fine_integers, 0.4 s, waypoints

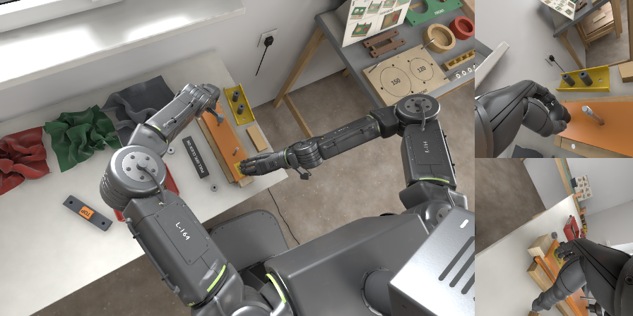R 370 -21 54, 38 8 -92, -12 99 3, 81, tips 13 -10 103, 17 90 103, 3 89 106, -10 90 102, -24 88 86. L 612 58 95, 0 0 -100, -71 71 0, 28, tips 13 -19 105, 18 -60 105, 4 -60 105, -10 -55 102, -23 -56 92. Base. Camera 244 231 866, 20 -23 -95, -36 -92 15
36971,-2084,5368,-1582,27368,821,8060,1258,-1046,10287,1733,9043,10350,317,8936,10572,-1006,9034,10216,-2393,8779,8582,61243,5801,9473,-11980,29024,-39,2812,1323,-1927,10458,1826,-6007,10541,362,-5991,10515,-1040,-5468,10234,-2288,-5613,9173,0,0,0

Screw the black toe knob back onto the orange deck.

36965,-2278,4664,-1692,27457,386,7285,1270,-974,10368,2433,7530,10698,310,8941,10567,-1002,9039,10212,-2324,8747,8643,61257,6065,9175,-11898,29050,9,1347,1527,-3653,10029,1754,-4900,10262,321,-5469,10400,-1041,-5462,10236,-2294,-5678,9170,-2,-8,-9
